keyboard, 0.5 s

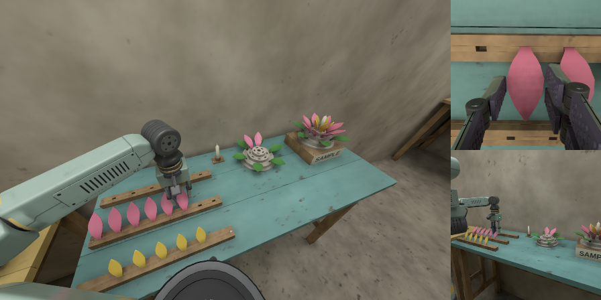R -152 454 289, 0 100 0, -93 0 -36, 40. Base. Camera 1349, 0 65 76, 100 0 0

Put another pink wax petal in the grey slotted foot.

> a1 f4
